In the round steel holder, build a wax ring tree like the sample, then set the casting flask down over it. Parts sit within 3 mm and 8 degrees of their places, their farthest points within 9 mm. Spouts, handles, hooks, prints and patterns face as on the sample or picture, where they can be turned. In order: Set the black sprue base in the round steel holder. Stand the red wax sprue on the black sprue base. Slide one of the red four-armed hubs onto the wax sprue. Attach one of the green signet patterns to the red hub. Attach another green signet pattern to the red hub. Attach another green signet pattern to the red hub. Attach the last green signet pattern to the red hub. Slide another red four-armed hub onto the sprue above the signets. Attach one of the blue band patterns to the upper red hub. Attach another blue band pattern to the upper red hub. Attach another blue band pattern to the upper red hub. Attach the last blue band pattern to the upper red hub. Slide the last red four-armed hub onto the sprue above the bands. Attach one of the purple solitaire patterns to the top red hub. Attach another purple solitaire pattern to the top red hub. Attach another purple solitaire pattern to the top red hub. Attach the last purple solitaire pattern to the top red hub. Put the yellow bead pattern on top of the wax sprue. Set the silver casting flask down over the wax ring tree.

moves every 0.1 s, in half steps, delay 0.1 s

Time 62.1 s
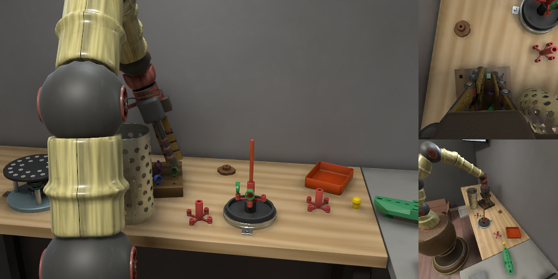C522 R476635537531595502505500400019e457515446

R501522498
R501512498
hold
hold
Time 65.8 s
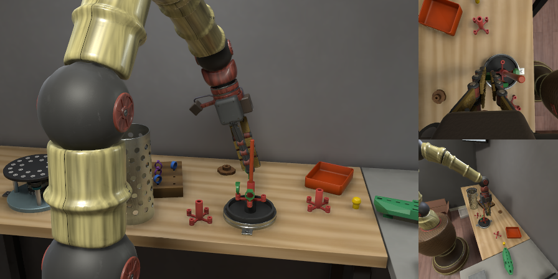C522 R524626508531595496485500401009e473506426

R501510487
R498500495500500500500
R499496497
hold
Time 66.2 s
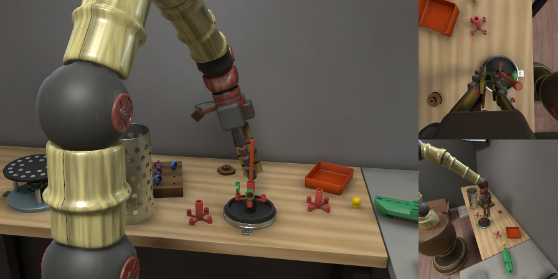C522 R525628507531595496485500401009e473506426

R499498497
R498500495
R499502493
R501504494
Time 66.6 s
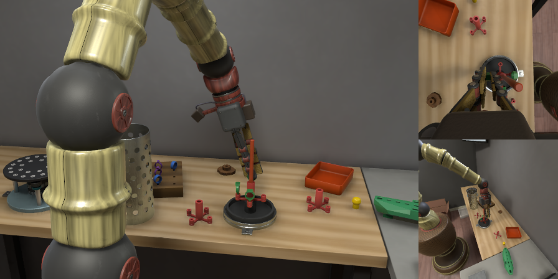C522 R525628507531595496485500401009e473506426

R500506496
R499508497
R497508497
R497508497
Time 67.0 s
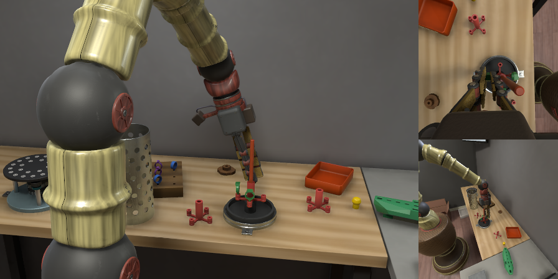C522 R525630506531595495485500401009e474507427

R498512499
R498514499
R499512497
R499508497
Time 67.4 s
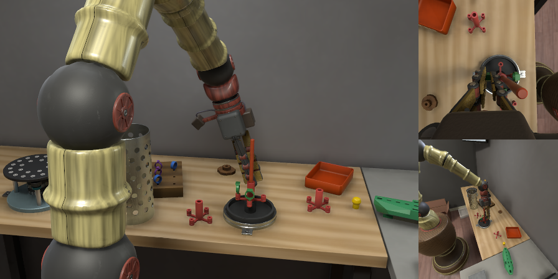C522 R525632507531595496485500401009e474507428

hold
hold
R500502496499500502505
R499498497
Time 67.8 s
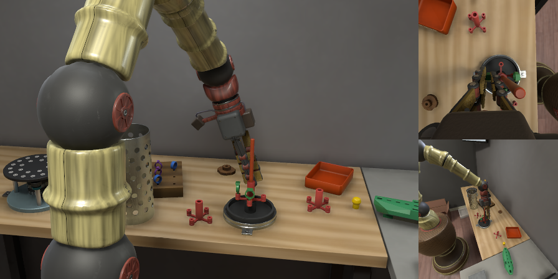C522 R525632507531595496485500401009e474507428

hold
hold
hold
hold
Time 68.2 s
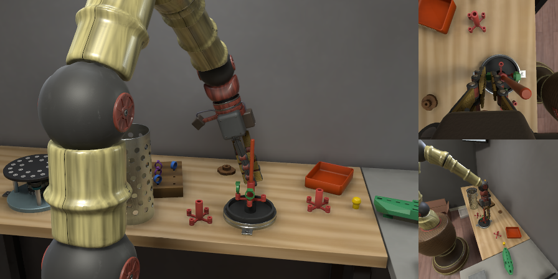C522 R525633507530595495485500401014e474507429

hold
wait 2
R497494497
hold
hold
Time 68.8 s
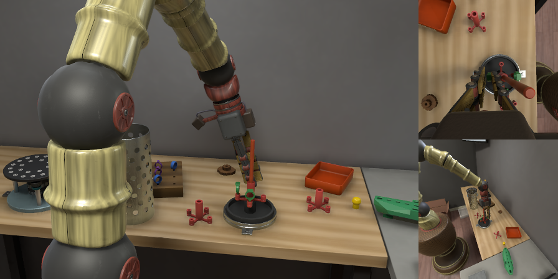C522 R525633507530595495485500401014e474507428

hold
R494480499
R488466503
R477464512
R462472520
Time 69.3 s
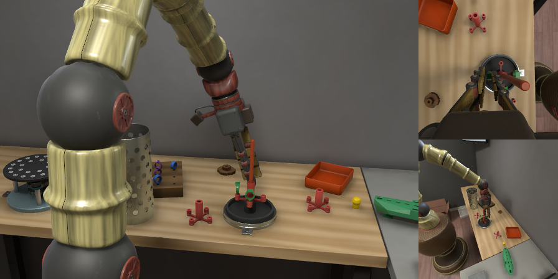C522 R523628508530595496485500401014e472506427

R439482530500502500500
R420490532500506500505
R405494532501514503500
R398498531502520505500
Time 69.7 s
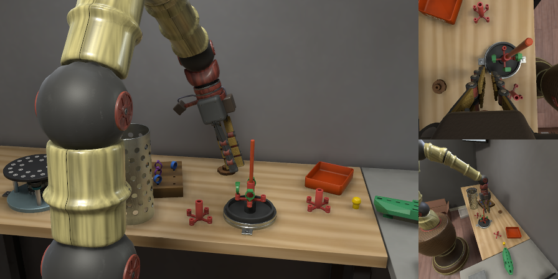C522 R509625514530595494482500402014e467507430

R398500533502522505500
R399504536502522505500
R400504539501522507500
R400506539501522507500
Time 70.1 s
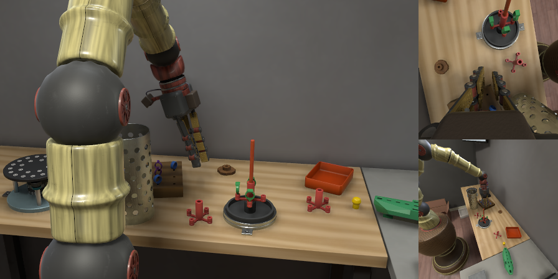C522 R487626523527596491466500406019e461510438

R400508539502522505500
R402508538504522506500
R412510535504520506500
R425512530502518505500
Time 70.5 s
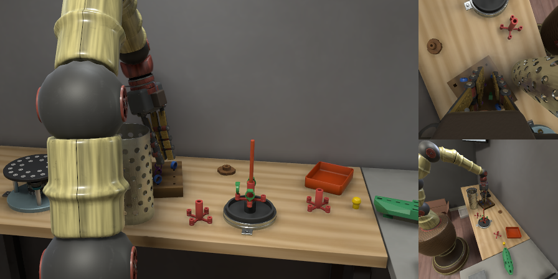C522 R465628531522597488451500413019e455514446

R448518518501512503500
R471522511501506503500
R489514504
hold
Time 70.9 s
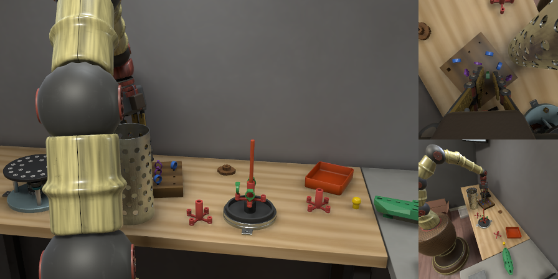C522 R455633536520597487445500417019e452518451

hold
hold
hold
hold
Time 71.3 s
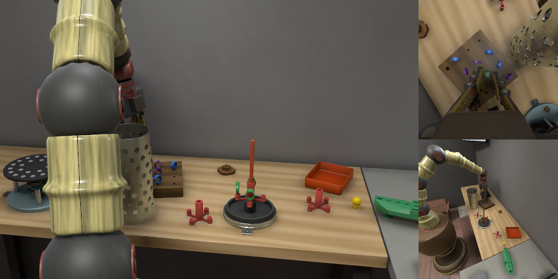C522 R455633536519597487445500417019e452518451

R504498500
hold
hold
hold
R503510497
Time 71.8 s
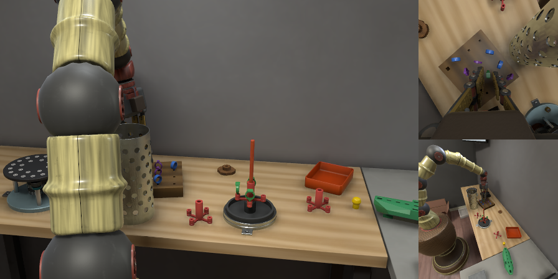C522 R455633536519597487445500417019e452518451

R503522497502498501500
R503526497
R503520499
R501512498
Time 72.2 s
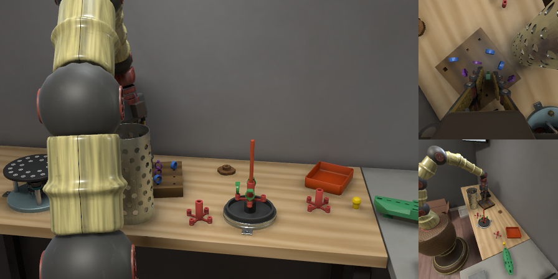C522 R456638536519597488445500416019e452519452

hold
R501496498500500500500
R503496499500500500487
hold
hold
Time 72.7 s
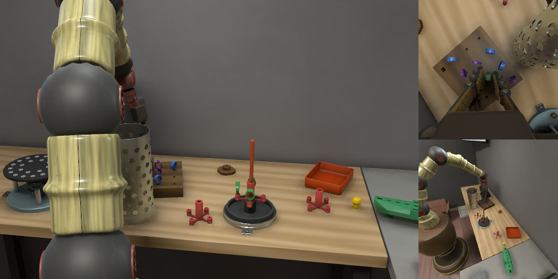C522 R456639536519597488445500416019e452520453

hold
hold
hold
hold
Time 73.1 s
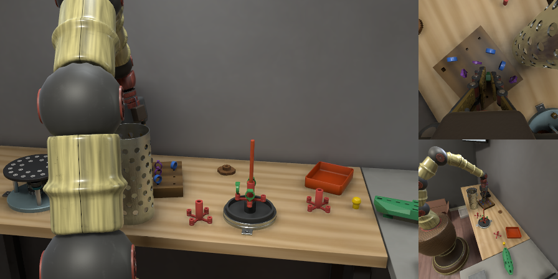C522 R456639536519597488445500416010e452520453

hold
hold
hold
R502484496
R502468496
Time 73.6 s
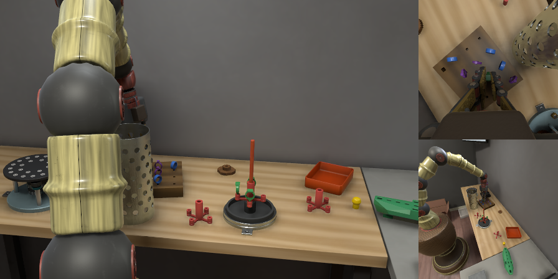C522 R456638536519597488445500416009e452519452

R504454495500502500500
R511446494500506500500
R532446486500516500500
R557450475500526500500
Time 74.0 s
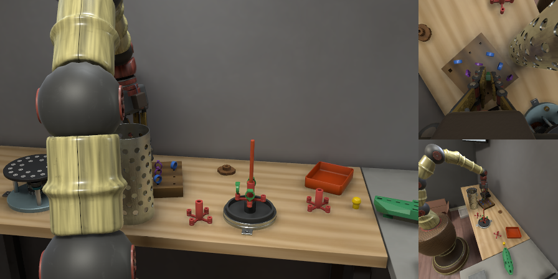C522 R459628535518597487440501420009e454516448

R581458470499532502500
R597466469498536499500
R603472471498536499500
R604476474498536499500
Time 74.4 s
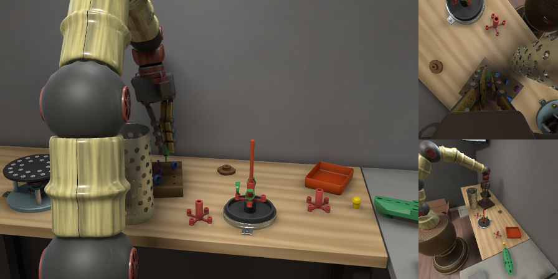C522 R478621528514598483422500438009e462512443

R604478474498536499500
R605480475501536498500
R604484474501536498500
R603486471499536497500
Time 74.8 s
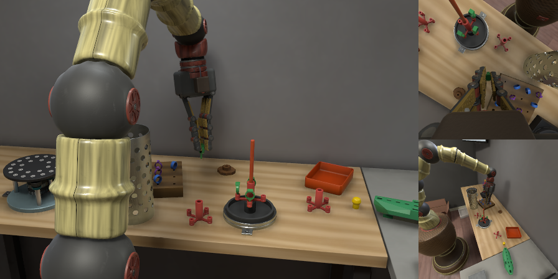C522 R501617523508598480408499462009e472512441

R602488467499536497500
R600492461501536498500
R594500452501536498500
R585506442499536497500
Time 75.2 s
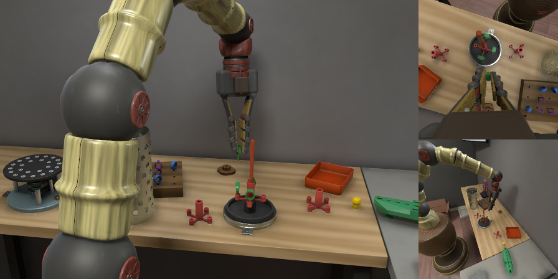C522 R523616515502598478401499489009e482512439

R568516432498536499500
R550526428500532500500
R525530439501524498500
R506528457499516497500
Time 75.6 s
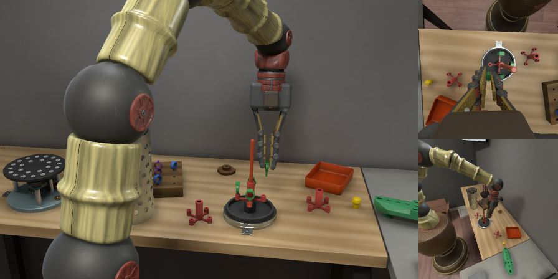C522 R535622501496598478401499512009e487511433

R491528476499508497500
R484526491
R488512497500500500500
hold
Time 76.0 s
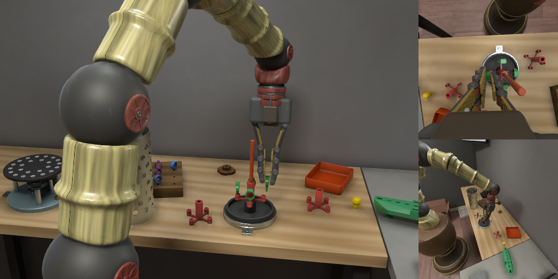C522 R533627498497597478401500516009e487512433

R499496497
hold
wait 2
R496496498
R495496498
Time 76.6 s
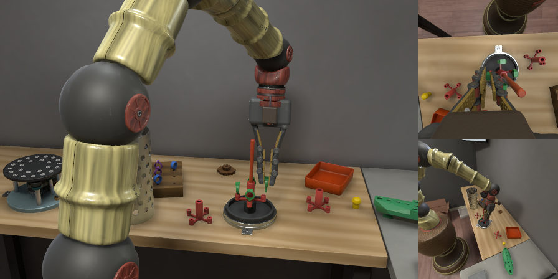C522 R533627498496597478401500516009e487512433

hold
R497496497
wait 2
R495500496
R493502497
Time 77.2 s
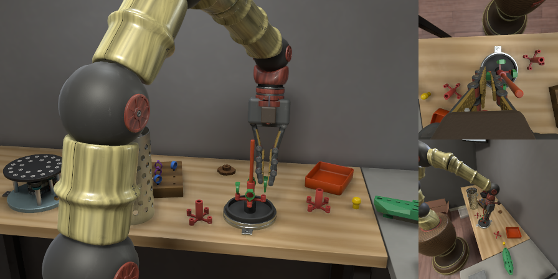C522 R532627498496597478401500516009e487511433

R495504498
R496506498
R499508497
R499508497
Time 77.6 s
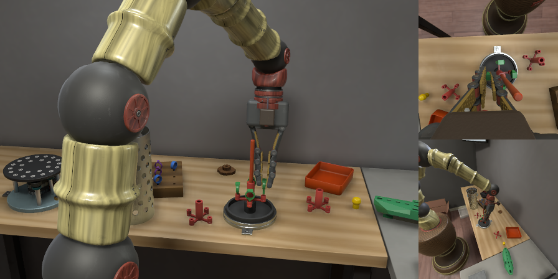C522 R532629498496597478401500516009e487512433

R499510497
R497512497
R497512497
R497514497
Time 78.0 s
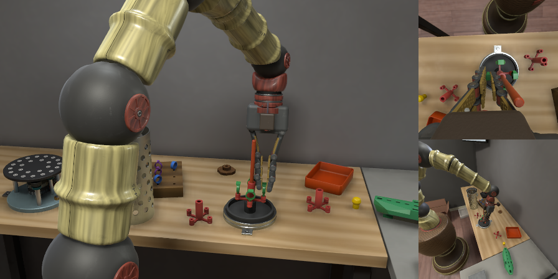C522 R532631498496597478401500516009e487513434

Re509500515
hold
hold
hold
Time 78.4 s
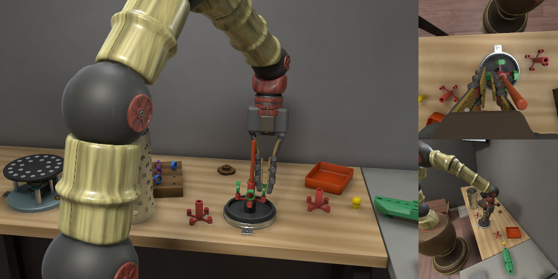C522 R532632498497597478401500516009e488512435

R497502497500500500510
R500498496500500500505
hold
hold
hold
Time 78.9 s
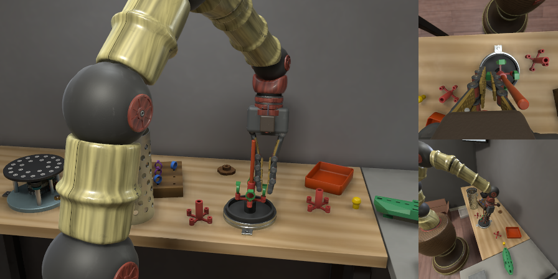C522 R532632497496597478401500516016e488512434

hold
hold
hold
R499480502
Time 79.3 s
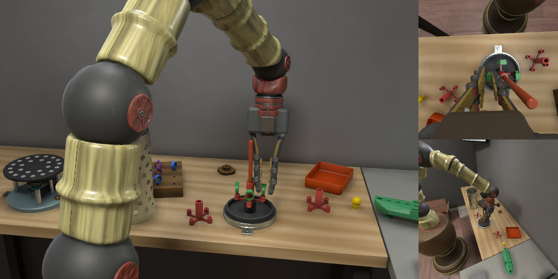C522 R532632497496597478401500516014e488512434

R500466504
R504458511503498499500
R502462516503494499500
R483466529504488500500
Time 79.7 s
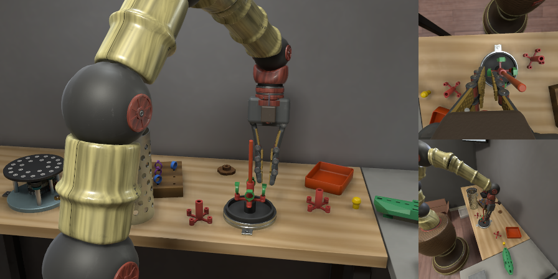C522 R533625500497598479401500514014e487511433

R459472539506482501522
R434476541509476500500
R416482531512472499500
R408494510513470499500
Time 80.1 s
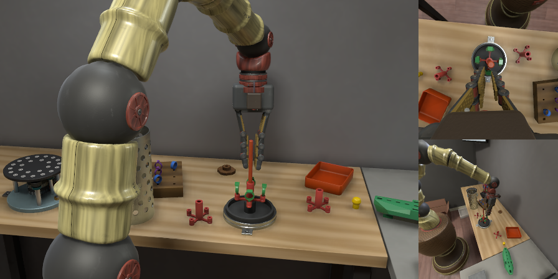C522 R520621509501599485400500497015e479508432

R406506489514470502500
R410518466514470504500
R419526451511470505500
R432532446511472505500
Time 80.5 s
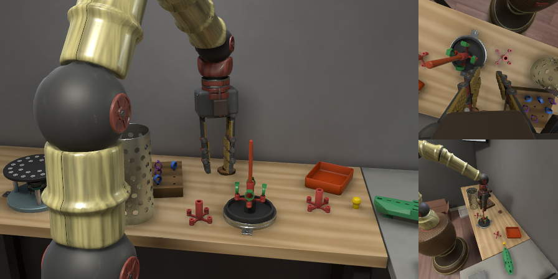C522 R501625503502600494403501474036e470503420

R448536449511474505500
R468538464507484503500
R487534481503492503500
R496520494
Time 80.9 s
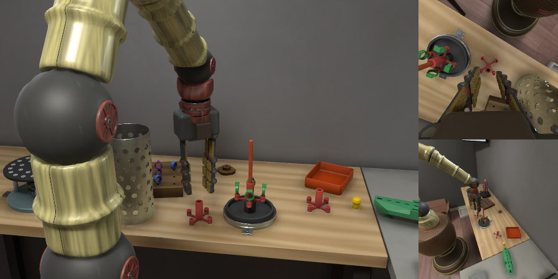C522 R493633495500600500408501461036e467502414

hold
R499496497500500500500
R500496496
R500500496
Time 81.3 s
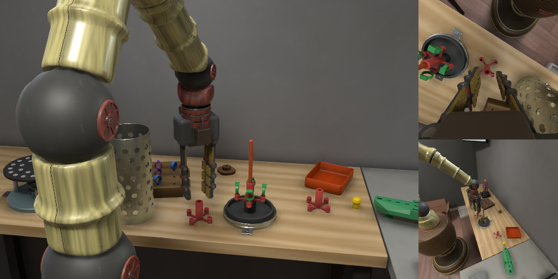C522 R493634495500600500408500461036e468502414

R503514497
R506530496
R503538497
R501534498
